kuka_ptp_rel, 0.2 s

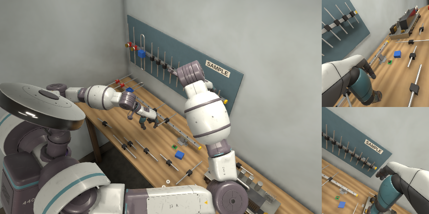R joints 108 40 -47 113 63 -111 55, 687 -157 507, 0 0 -100, 100 0 0, 119, tips 21 -14 152, 30 130 154, 6 130 155. L joints 74 55 -60 121 49 -63 30, 656 142 115, 4 -2 -100, -85 53 -4, 27, tips 21 -25 153, 22 -90 154, 9 -55 92. Torso joints 469. Base. Camera 10 -599 1211, 51 52 -68, 74 -68 4

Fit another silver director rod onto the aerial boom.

R: PTP_REL {A1 0.03, A2 -0.01, A3 0.01, A4 0.05, A5 0.01, A6 -0.05, A7 0.05}
L: PTP_REL {A1 -2.95, A2 -3.06, A3 -0.24, A4 5.13, A5 -11.44, A6 -9.39, A7 15.71}
